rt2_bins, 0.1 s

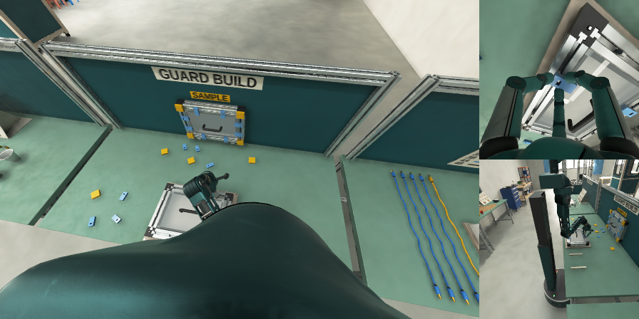R 338 218 81, 0 0 -100, -100 -6 0, 22, tips 0 -19 151, 17 10 152, -17 10 152. Base. Camera 97 15 842, 52 12 -85, 22 -97 0

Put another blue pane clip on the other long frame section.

0 129 128 128 128 128 128 243 128 128 128 128 128 128 128 128 128 128 128 128
